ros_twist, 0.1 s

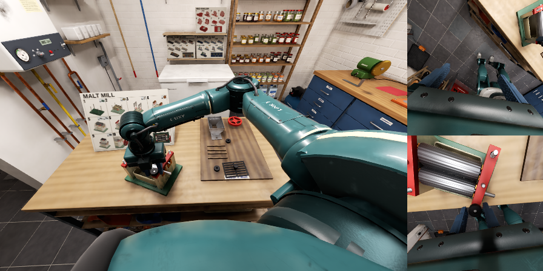R 421 -35 137, 0 0 -100, -37 -93 0, 35. L 298 271 368, 0 0 -100, 0 -100 0, 110. Base. Head -32 43. Camera 100 -44 563, 62 -39 -68, -53 -85 0

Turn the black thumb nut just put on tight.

right_twist: {linear: {x: -0.002, y: -0.004, z: 0.000}, angular: {x: -0.04, y: 0.03, z: 1.99}}
right_gripper: {position: 0.035}
left_twist: {linear: {x: 0.000, y: 0.000, z: 0.000}, angular: {x: 0.00, y: 0.00, z: 0.00}}
left_gripper: {position: 0.110}
cmd_vel: {linear: {x: 0.000, y: 0.000}, angular: {z: 0.00}}
head: {pan: 0.00, tilt: 0.00}
